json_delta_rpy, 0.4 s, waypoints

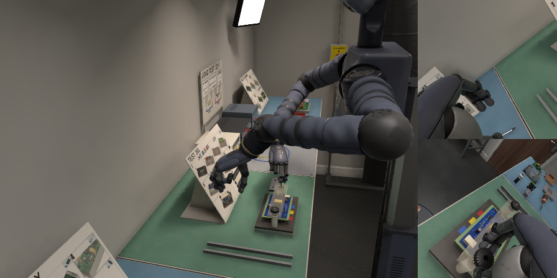R 316 -106 119, 0 1 -100, -26 97 1, 24, tips 15 27 124, 24 65 126, 6 66 125, -10 42 56, -22 42 51. L 409 359 312, 0 0 -100, -100 0 0, 40, tips 15 -19 124, 24 -74 125, 6 -75 125, -10 -40 66, -21 -39 60. Base. Camera 170 1248 822, 30 -88 -36, -95 -30 -5

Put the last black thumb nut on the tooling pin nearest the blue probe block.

{"right": {"position": {"x": 0.3, "y": -0.7, "z": -5.6}, "rotation": {"roll": -0.2, "pitch": 0.4, "yaw": 0.0}, "grip": 0.10, "thumb": {"thumb_x": 1.0, "thumb_y": 14.3, "thumb_z": -3.9}, "index": {"index_x": -1.1, "index_y": -7.8, "index_z": -2.0}, "middle": {"middle_x": 0.0, "middle_y": -6.9, "middle_z": -2.7}, "ring": {"ring_x": 0.2, "ring_y": -0.2, "ring_z": 0.0}, "little": {"little_x": 0.6, "little_y": -0.8, "little_z": 0.2}}, "left": {"position": {"x": 0.1, "y": -0.2, "z": 0.0}, "thumb": {"thumb_x": -0.1, "thumb_y": -0.1, "thumb_z": 0.0}, "index": {"index_x": -0.1, "index_y": -0.3, "index_z": 0.0}, "middle": {"middle_x": 0.2, "middle_y": -0.1, "middle_z": -0.1}, "ring": {"ring_x": -0.1, "ring_y": -0.1, "ring_z": -0.1}, "little": {"little_x": 0.4, "little_y": 0.0, "little_z": 0.1}}, "base": {"forward": -0.2, "left": 0.1, "turn_left": 0.0}}
